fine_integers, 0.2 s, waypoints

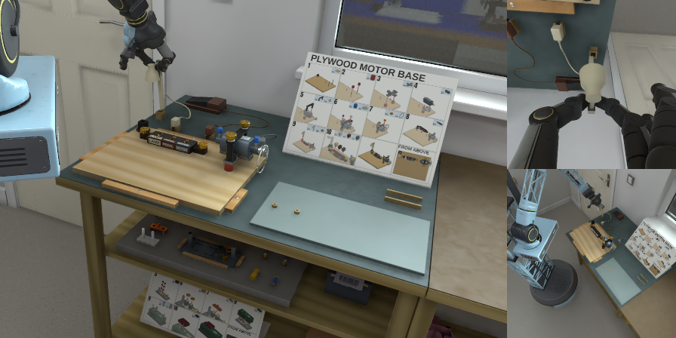R 447 652 173, 36 42 -84, -76 65 0, 5, tips 0 -15 175, 30 106 171, 0 13 177, -30 105 171. Base. Camera 206 -774 615, 33 81 -48, 94 -33 8
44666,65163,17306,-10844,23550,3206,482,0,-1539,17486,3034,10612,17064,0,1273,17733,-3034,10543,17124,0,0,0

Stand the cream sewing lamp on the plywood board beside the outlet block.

44694,65196,18403,-10848,23570,3193,0,0,1181,16052,3034,9856,17521,0,-2936,15135,-3034,9896,17467,3,0,-2
